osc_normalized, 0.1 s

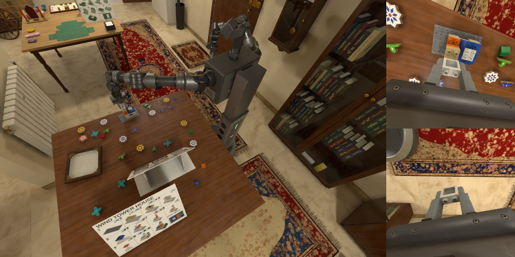R 575 -345 159, 0 1 -100, 100 9 0, 31. L 465 710 142, 0 0 -100, -2 -100 0, 31. Base. Camera -544 824 1156, 41 -37 -83, -61 -79 5

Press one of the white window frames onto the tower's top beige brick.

[0.002, -0.003, 0.003, 0.000, 0.000, 0.000, 1.00, 0.000, 0.000, 0.000, 0.000, 0.000, 0.000, 1.00, 0.000, 0.000, 0.000]
